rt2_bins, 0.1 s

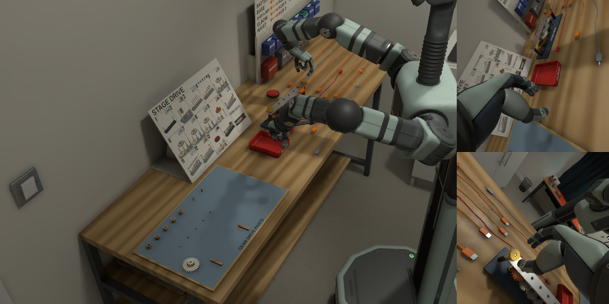R 412 -502 141, 0 0 -100, -89 45 0, 36, tips 13 15 104, 20 64 105, 6 64 106, -8 34 56. L 494 -22 138, 0 0 -100, -46 89 0, 36, tips 13 -15 104, 20 -63 105, 6 -64 105, -9 -34 56. Base. Camera 450 1387 1203, 12 -78 -62, -99 -11 -7

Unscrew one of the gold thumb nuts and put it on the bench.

0 127 128 121 128 128 102 142 128 128 128 128 128 128 128 128 128 128 128 128 128 128 128 128 128 128 140 128 128 128 128 128 128 128 128 128 128 128 128 128 128 128
